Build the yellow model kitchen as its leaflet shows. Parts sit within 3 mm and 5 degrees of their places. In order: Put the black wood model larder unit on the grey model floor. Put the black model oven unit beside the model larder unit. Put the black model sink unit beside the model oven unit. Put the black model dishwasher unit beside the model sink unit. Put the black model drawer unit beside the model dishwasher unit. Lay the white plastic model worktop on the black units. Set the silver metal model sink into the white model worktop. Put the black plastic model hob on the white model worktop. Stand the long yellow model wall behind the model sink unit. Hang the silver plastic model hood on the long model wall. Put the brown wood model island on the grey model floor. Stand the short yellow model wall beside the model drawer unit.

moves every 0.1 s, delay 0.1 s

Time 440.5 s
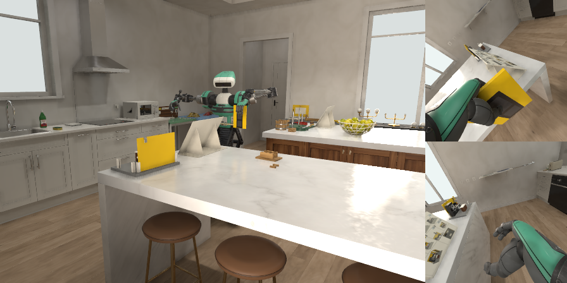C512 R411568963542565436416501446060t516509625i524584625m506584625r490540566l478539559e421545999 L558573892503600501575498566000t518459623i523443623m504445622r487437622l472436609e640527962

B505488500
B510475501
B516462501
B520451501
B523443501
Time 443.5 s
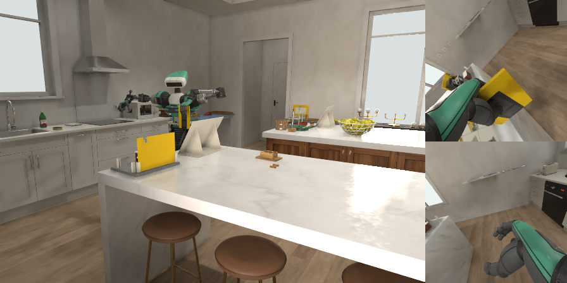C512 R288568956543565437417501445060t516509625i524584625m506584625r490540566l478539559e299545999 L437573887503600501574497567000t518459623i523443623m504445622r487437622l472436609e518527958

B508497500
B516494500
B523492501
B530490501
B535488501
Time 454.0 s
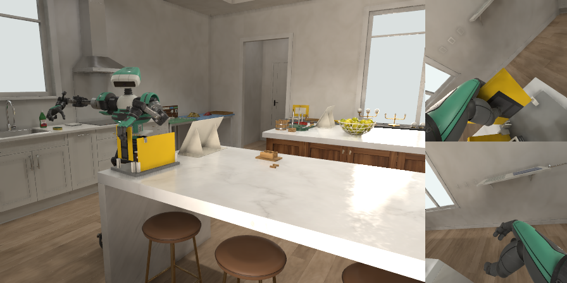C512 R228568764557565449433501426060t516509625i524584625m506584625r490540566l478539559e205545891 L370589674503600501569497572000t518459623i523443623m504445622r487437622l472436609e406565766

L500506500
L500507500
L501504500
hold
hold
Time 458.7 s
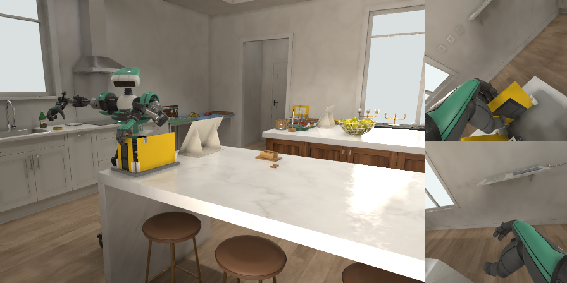C512 R228568764557565449433501426060t516509625i524584625m506584625r490540566l478539559e205545891 L370583674503600501569497573039t515480624i521426625m504426625r487425622l472423609e406564765

L499442503502498502500
L499442504503496503500
L498444508505493505500
L497447513506490508500
L497459519507488510500
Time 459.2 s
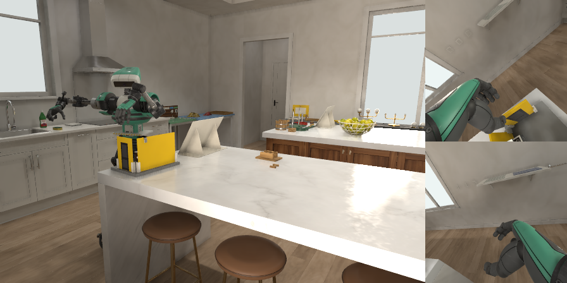C512 R228568764557565449433501426060t516509625i524584625m506584625r490540566l478539559e205545891 L369555679493599508560498580039t515480624i521426625m504426625r487425622l472423609e402550762

L497474523507486511500
L497488526507486512500
L496496527507486513500e525522512
L496500528506486513500
L496501528506485513500
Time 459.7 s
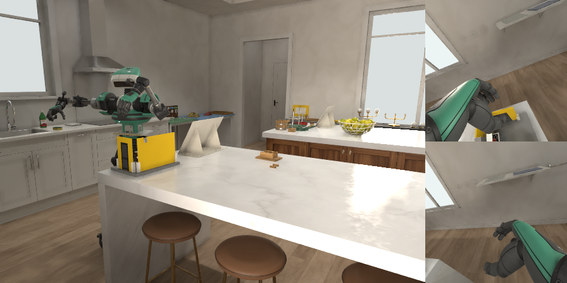C512 R228568764557565449433501426060t516509625i524584625m506584625r490540566l478539559e205545891 L366550691472595514541499591039t515480624i521426625m504426625r487425622l472423609e412558767

L495501529505486514500
L495501529504486514500
L496501529504486514500
L496501529503486515500
L496501529502486515500
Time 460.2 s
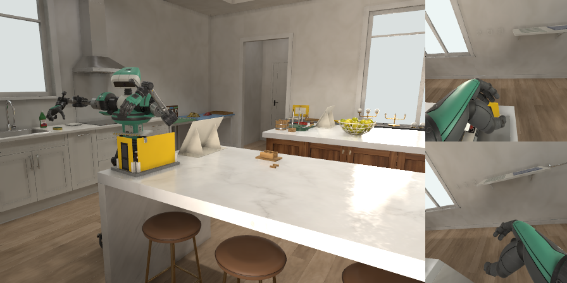C512 R228568764557565449433501426060t516509625i524584625m506584625r490540566l478539559e205545891 L362550707444582507514501599039t515480624i521426625m504426625r487425622l472423609e424570778

L495501529502486514500
L495501528501487513500
L495502526500488512500
L496502524500490511500
L497502521500492509500
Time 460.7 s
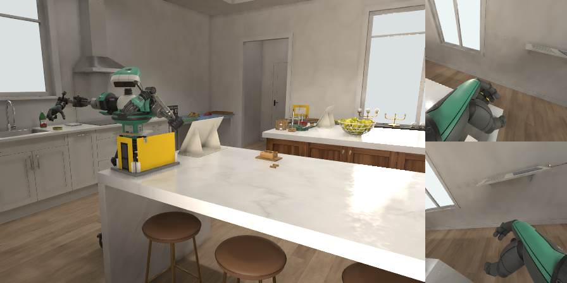C512 R228568764557565449433501426060t516509625i524584625m506584625r490540566l478539559e205545891 L359550719428570494494502600039t515480624i521426625m504426625r487425622l472423609e432579791

L497501515500495506500
L498500508
hold
hold
hold
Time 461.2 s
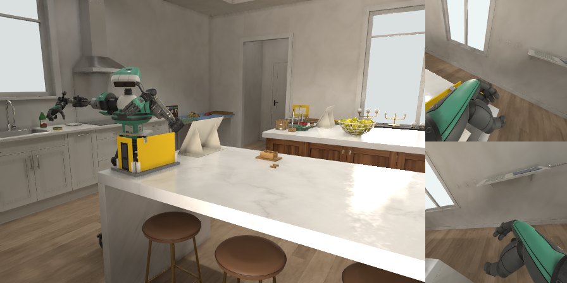C512 R228568764557565449433501426060t516509625i524584625m506584625r490540566l478539559e205545891 L358550723425566491489501599039t515480624i521426625m504426625r487425622l472423609e431583794

hold
hold
hold
hold
hold
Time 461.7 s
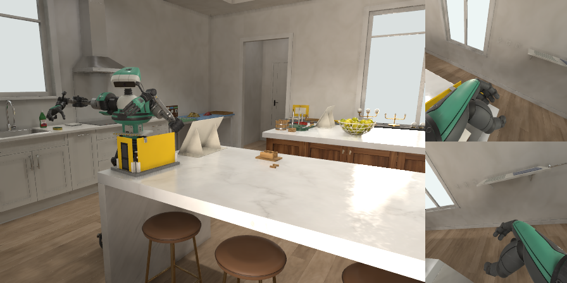C512 R228568764557565449433501426060t516509625i524584625m506584625r490540566l478539559e205545891 L358550723425566491489501599039t515480624i521426625m504426625r487425622l472423609e431583794

hold
hold
hold
hold
hold
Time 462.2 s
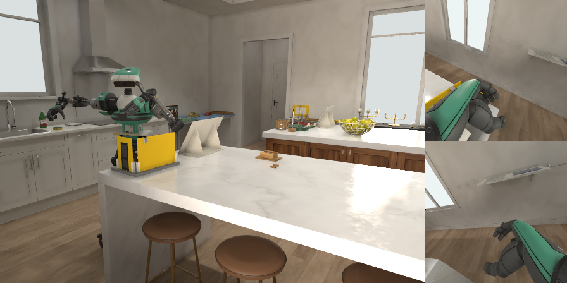C512 R228568764557565449433501426060t516509625i524584625m506584625r490540566l478539559e205545891 L358550723425566491489501599039t515480624i521426625m504426625r487425622l472423609e431583794

done
